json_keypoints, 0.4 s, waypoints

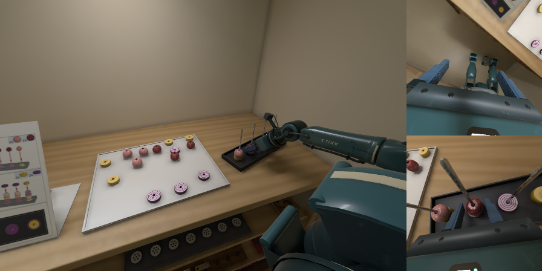R 411 -602 39, 70 -5 -71, -8 -100 0, 47. L 376 181 323, 0 0 -100, 0 -100 0, 110. Base. Head -41 31. Camera 97 -59 452, 65 -56 -51, -66 -76 0
{"right": {"points": [326.0, -595.2, 123.5, 413.1, -568.4, 38.5, 408.0, -635.3, 38.7]}, "left": {"points": [375.5, 180.8, 443.3, 375.6, 115.9, 323.2, 375.4, 245.9, 323.3]}, "base": [0.0, 0.0, 0.000], "head": [-0.715, 0.540]}

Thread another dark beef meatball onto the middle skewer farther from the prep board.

{"right": {"points": [318.7, -594.8, 131.4, 405.7, -567.4, 46.5, 401.1, -634.4, 46.7]}, "left": {"points": [375.6, 180.6, 443.8, 375.6, 115.7, 323.8, 375.4, 245.7, 323.8]}, "base": [-0.3, 0.1, 0.000], "head": [-0.714, 0.540]}
